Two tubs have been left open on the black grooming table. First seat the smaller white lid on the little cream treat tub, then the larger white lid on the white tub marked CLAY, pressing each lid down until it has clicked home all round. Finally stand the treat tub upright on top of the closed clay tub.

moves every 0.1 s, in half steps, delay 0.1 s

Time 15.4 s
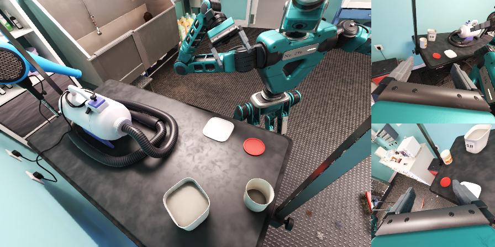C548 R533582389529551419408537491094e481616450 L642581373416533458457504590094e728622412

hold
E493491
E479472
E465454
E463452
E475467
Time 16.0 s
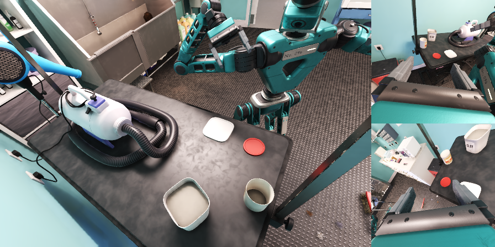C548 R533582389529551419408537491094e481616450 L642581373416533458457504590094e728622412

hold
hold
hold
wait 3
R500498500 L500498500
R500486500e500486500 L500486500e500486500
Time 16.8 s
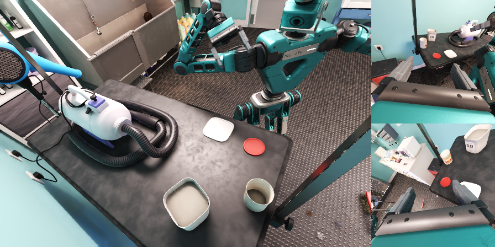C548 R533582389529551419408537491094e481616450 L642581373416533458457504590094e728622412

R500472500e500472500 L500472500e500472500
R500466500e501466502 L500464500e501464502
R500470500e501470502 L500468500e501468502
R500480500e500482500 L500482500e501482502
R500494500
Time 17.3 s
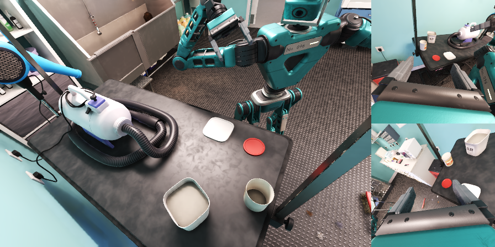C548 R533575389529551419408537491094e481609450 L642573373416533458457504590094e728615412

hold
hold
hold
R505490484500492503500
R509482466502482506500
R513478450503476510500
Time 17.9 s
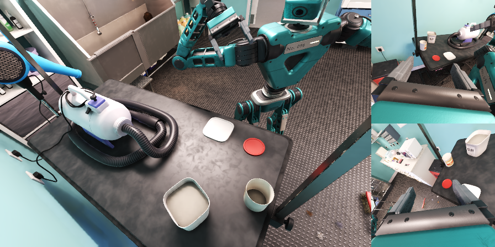C548 R534574388530551420408536489094e481607448 L642573373416533458457504590094e728615412

R516478441501470512500
R517488435501468512500
R516500431500468510500
R516516428498468511500
R517532430496468511500
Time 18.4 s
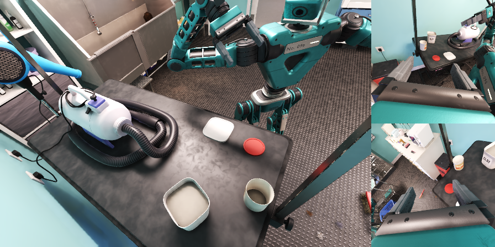C548 R538570371546557432411527463094e476598432 L642573373416533458457504590094e728615412

R517550432496470511500
R515566436496472511500
R513578443494474509500
R511586454494476509500
R508592464494478509500
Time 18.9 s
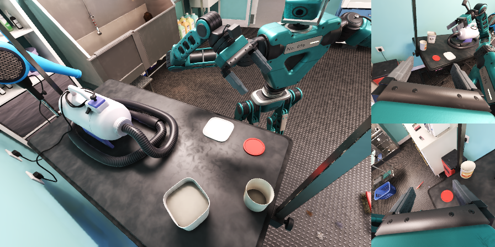C548 R543585353558560445423517438094e476598429 L642573373416533458457504590094e728615412

R507596472493482508500
R506598481495484506500e502506516 Le500502500
R504598485496484508500e503508510
R504598489494486509500
R505600496494488509500
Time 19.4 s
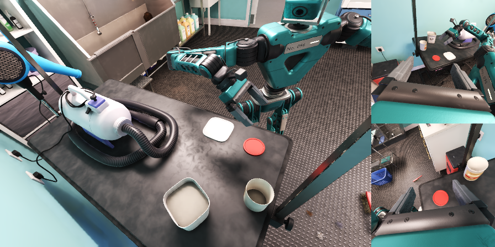C548 R545612345563562453435508424094e476598433 L642573373416533458457504590094e728615412

R503598500496488508500
R501594502498488507500
R501574502498490507500
R501550502499494506500
R500526503500498503500
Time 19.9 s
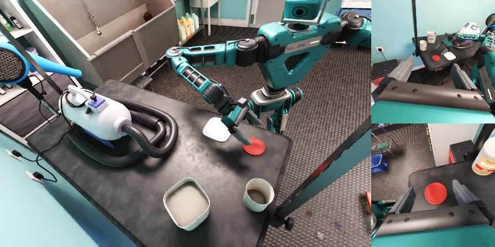C548 R546637345563565458444501417094e476597433 L642573373416533458457504590094e728615412

hold
hold
hold
hold
R506518495
R513538490e495506476
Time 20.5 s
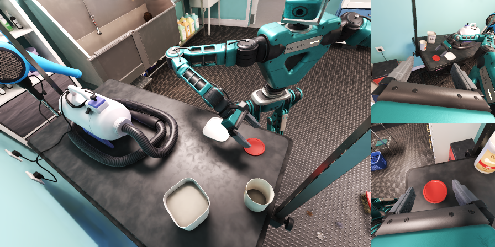C548 R546641345563566458445500417094e476596432 L642573373416533458457504590094e728615412

R517548490
R516546491
R511536494
R506524495
R503520498
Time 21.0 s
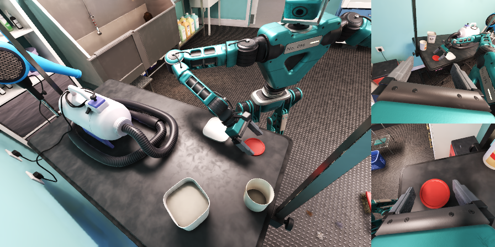C548 R550652343563566459445500416094e476597425 L642573373416533458457504590094e728615412

R503518498
R502510499
hold
hold
R500500500500500500492
hold
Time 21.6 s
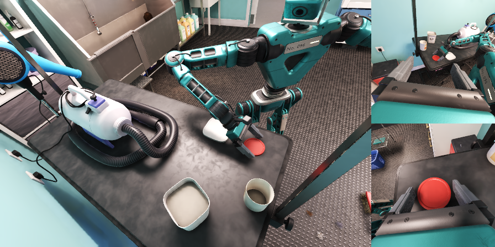C548 R550656342563566458445500417094e476597423 L642573373416533458457504590094e728615412

hold
R500500500500500500492
hold
R500500500500500500492
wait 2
R500480500
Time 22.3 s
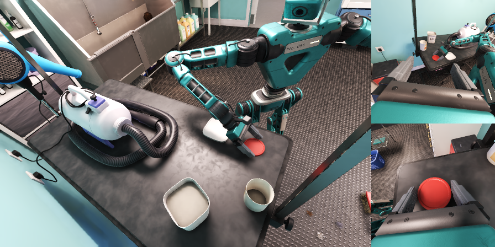C548 R550656342563566458445500417085e476597423 L642573373416533458457504590094e728615412

R500458500
R496448495
R492444486500504500500
R481442467500514500500
R467442449500524500500
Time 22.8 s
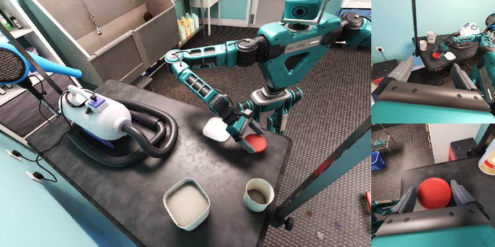C548 R549645341562566458444500417085e476596425 L642573373416533458457504590094e728615412

R460442440500528500500
R458444434500530500500
R456446431500530500500
R454448432500530500500
R454452432498530501500
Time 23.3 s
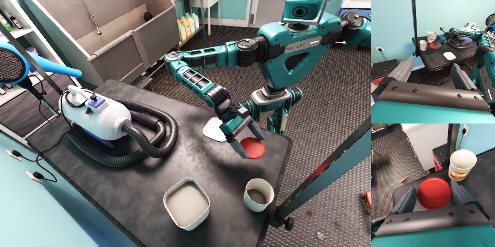C548 R539629324549566444424501434085e476596420 L642573373416533458457504590094e728615412

R457458435498530501500
R465470449499524498500
R474480465499516498500
R487488482498508501500
hold
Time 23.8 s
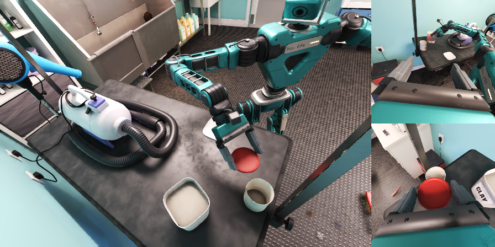C548 R528619309535566433411501454085e477596411 L642573373416533458457504590094e728615412

hold
hold
R500502500
hold
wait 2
R510512480504500502490
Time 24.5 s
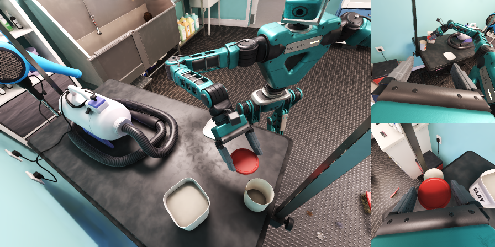C548 R528619308534565432411500455085e477596410 L642573373416533458457504590094e728615412

R521522457508500504500
R528530444511502504500
R529532441511502504500
R528530444509500506500e527498430 Le501500502
R525528449509500506500
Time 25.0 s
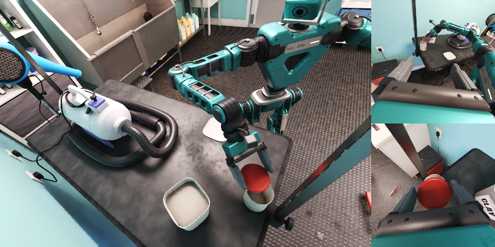C548 R534626295531572438410501455085e481597395 L642573373416533458457504590094e728615412

R517524465
R508524487
R500518497500500500500
R500514503
R498510504497500500500
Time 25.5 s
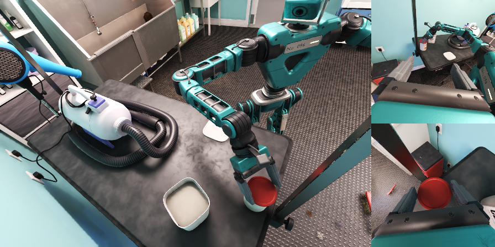C548 R537632289530575441410500455085e486597386 L642573373416533458457504590094e728615412

R496506505496500498500
R498504504492500496500
R500504503488500494500
R498506501487500492500
R498506501488500494500
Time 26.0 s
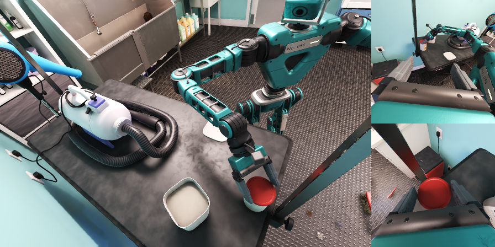C548 R537633290532569435410500456085e484598390 L642573373416533458457504590094e728615412

hold
hold
hold
R500510500
R500516500
R500522500
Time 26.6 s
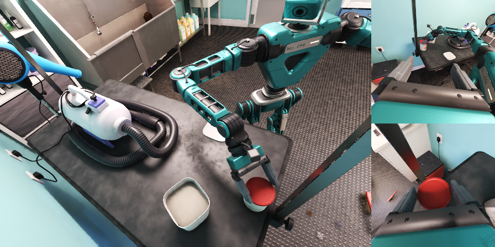C548 R537634290534565432410500456085e483598392 L642573373416533458457504590094e728615412

R500530500
R500536500
R500542500
R500544500
R500540500
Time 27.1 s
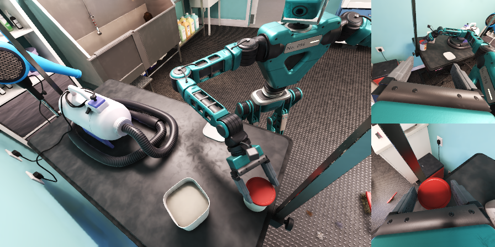C548 R537634290534563430410499456085e482599393 L642573374416533458457504590094e728615412

R500532500
R500522500
R500512500
R500500500
R500492500
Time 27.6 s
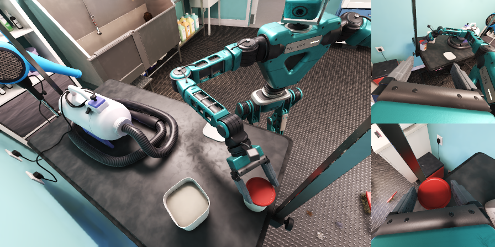C548 R537634290534564431410500456085e483599392 L642573373416533458457504590094e728615412

R500484500
R500482500
hold
hold
hold
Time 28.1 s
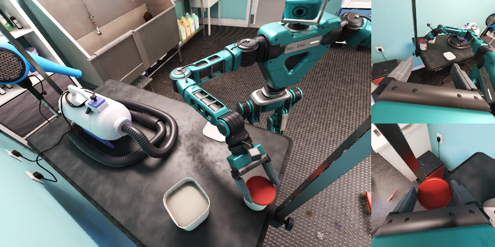C548 R537632290534566433410500455085e483598392 L642573373416533458457504590094e728615412

hold
R500504500
R500510500
R500512500
R501510502
hold
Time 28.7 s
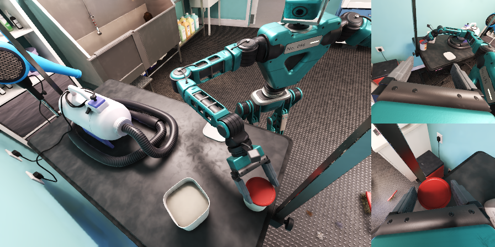C548 R537634290534566433410500456085e483599392 L642573373416533458457504590094e728615412

hold
hold
hold
R500502500500500500510
hold
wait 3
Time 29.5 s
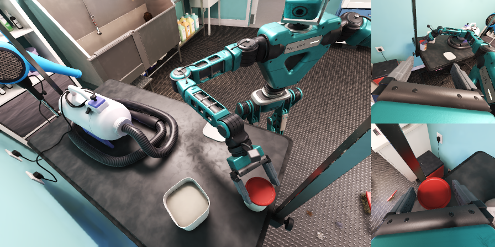C548 R537634290533566432410500456094e483599392 L642573373416533458457504590094e728615412

hold
R498480504
R494462512500498500500
R487456530500494500500
R481462549499490498460
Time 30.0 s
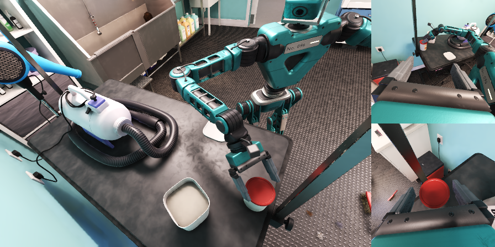C548 R536629292534566433411500454094e482598393 L642573373416533458457504590094e728615412

R474480569499484498460
R470502584499478498460
R468520588499474498500
R468528588499474498460e487500590
R469534585499474498460e493504585
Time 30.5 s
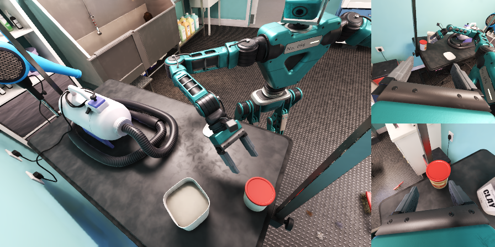C548 R528628313547564439421500439071e477596413 L642573373416533458457504590094e728615412

R471538584499476498460e499506578
R470544584499476498460e502506573
R471548581499476498460e506510565
R472552576499478498460e509516558 Le499502498
R474554569499480498500
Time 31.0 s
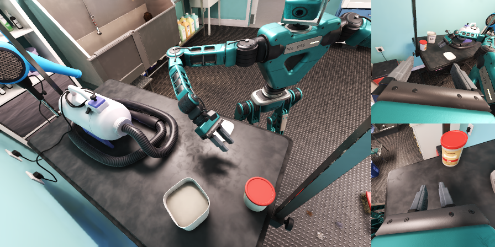C548 R520639336560562450436500423026e477598435 L642573373416533458457504590094e728615412

R481544554499484498500
R487530537500490500500
R493516518
R496506505501498502500
hold
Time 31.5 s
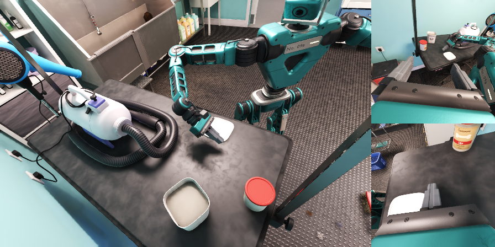C548 R516648347566561456444500417000e479600444 L642573373416533458457504590094e728615412

hold
hold
R499520498
R499536498
R502534503
R504522512
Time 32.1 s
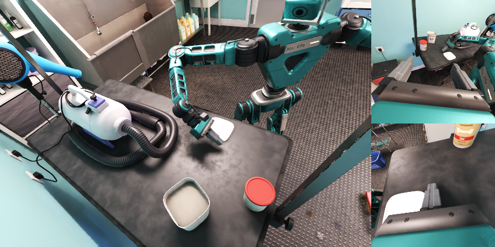C548 R516652347566562457445500417000e478601442 L642573373416533458457504590094e728615412

R505510524
R504504532
R503500538
R502500543e515502541
R502500543e518508544
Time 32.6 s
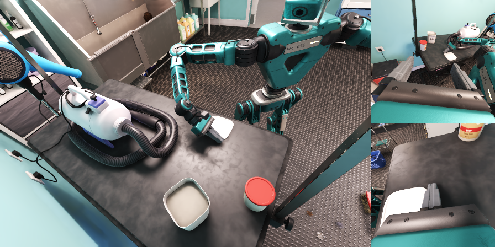C548 R517655354565562456445500417000e480600448 L642573373416533458457504590094e728615412

R503502540e517502540
R503502540
R504502542
R503502540
R502502536
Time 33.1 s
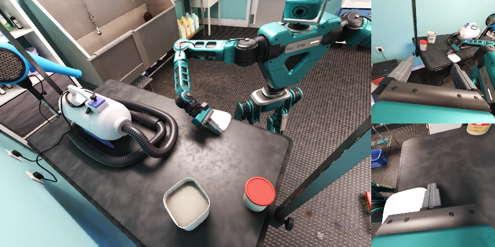C548 R517655365565562456445500417000e485600460 L642573373416533458457504590094e728615412

R500502520
R500502507
hold
hold
hold
hold
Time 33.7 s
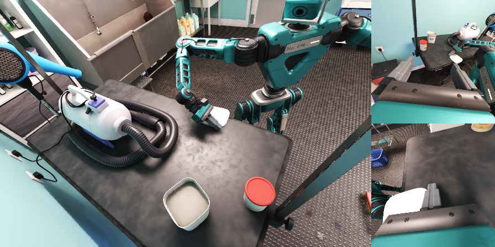C548 R518655370566562457445500417000e488600464 L642573373416533458457504590094e728615412

hold
R498486494
R494468489
R490458487
R487460490
R483482498
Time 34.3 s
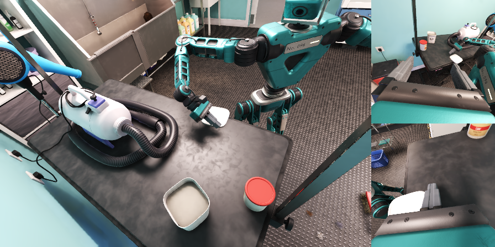C548 R516648368565562457445500417000e487598464 L642573373416533458457504590094e728615412

R482504503
R488510504
hold
hold
hold
hold
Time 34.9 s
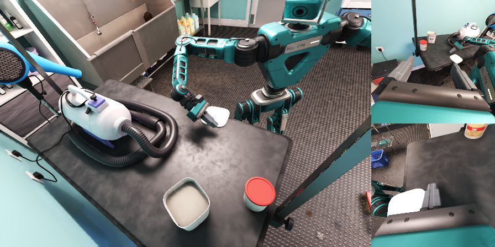C548 R513648369566562457445500417000e487598464 L642573373416533458457504590094e728615412

R498518501
R500534503
R502534506
R504524512
R506512518
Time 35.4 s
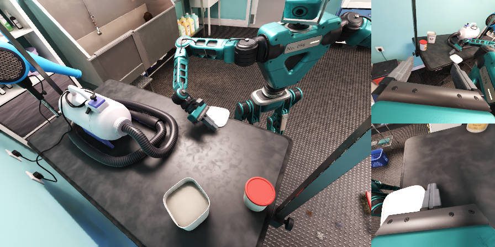C548 R513654370566562457445500417000e487599463 L642573373416533458457504590094e728615412

R506504521
R502502513e508506511
R501500504
hold
hold
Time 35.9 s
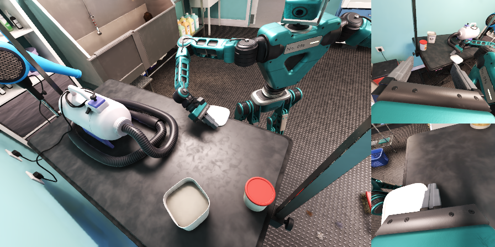C548 R514655373566562457445500417000e489600466 L642573373416533458457504590094e728615412

hold
R497480492
R493460488500500497500
R485458496505506494500
R473468510509512488500
R464476522512518483500
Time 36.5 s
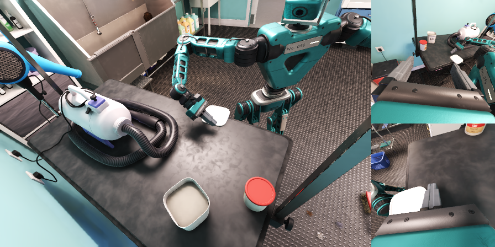C548 R511648372566561456442504418000e489598466 L642573373416533458457504590094e728615412

R459482528514522479532
R458486531516522478500
R464490532516522478500
R468492531516524478500
R474494532518524477500
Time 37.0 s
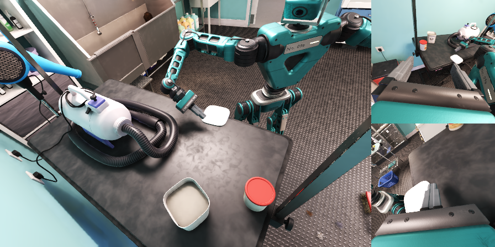C548 R501643380568554451430528434000e493595471 L642573373416533458457504590094e728615412

R479496533518522477500e510454507
R483496530517522480500e504416489
R484498529517522480500e503410480
R487500530516522478500e503426478
R490502530516524478500e505436476
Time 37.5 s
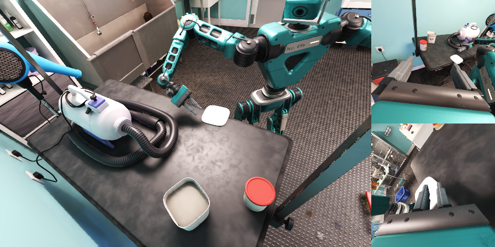C548 R495642389567549444426552457025e495580471 L642573373416533458457504590094e728615412

R494504532517524480500e506446478
R497504532517522480500e506454478
R500504530516522478500e504462479
R503506530516522478500e504468482
R507508530516522478500e505472484
